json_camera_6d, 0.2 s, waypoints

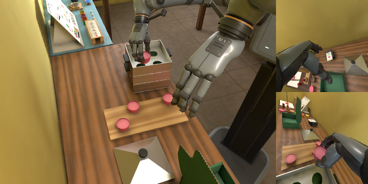R 26 -157 989, 18 82 54, -46 56 -69, 49, tips 17 13 124, 26 78 125, 6 77 124, -14 43 56. L 131 -6 516, 0 69 72, 71 -51 48, 96, tips 17 13 122, 29 -106 123, 6 -107 125, -18 -107 121. Base. Camera 840, 0 -69 -72
{"right": {"position": [0.026, -0.157, 0.989], "rotation": [0.870, 0.129, -0.476, -0.461, 0.556, -0.692], "gripper": 0.049, "thumb": [0.017, 0.013, 0.124], "index": [0.026, 0.078, 0.125], "middle": [0.006, 0.077, 0.124], "ring": [-0.014, 0.043, 0.056]}, "left": {"position": [0.131, -0.006, 0.516], "rotation": [-0.699, -0.516, 0.494, 0.715, -0.506, 0.482], "gripper": 0.096, "thumb": [0.017, 0.013, 0.122], "index": [0.029, -0.106, 0.123], "middle": [0.006, -0.107, 0.125], "ring": [-0.018, -0.107, 0.121]}, "base": [0.000, 0.000, 0.000]}

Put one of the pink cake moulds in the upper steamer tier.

{"right": {"position": [0.060, -0.184, 1.017], "rotation": [0.855, 0.145, -0.497, -0.488, 0.548, -0.680], "gripper": 0.034, "thumb": [0.018, 0.026, 0.122], "index": [0.026, 0.072, 0.124], "middle": [0.006, 0.071, 0.123], "ring": [-0.013, 0.042, 0.056]}, "left": {"position": [0.131, -0.006, 0.516], "rotation": [-0.699, -0.516, 0.495, 0.715, -0.504, 0.485], "gripper": 0.096, "thumb": [0.017, 0.013, 0.122], "index": [0.029, -0.106, 0.123], "middle": [0.006, -0.107, 0.125], "ring": [-0.018, -0.107, 0.121]}, "base": [0.000, 0.000, 0.000]}
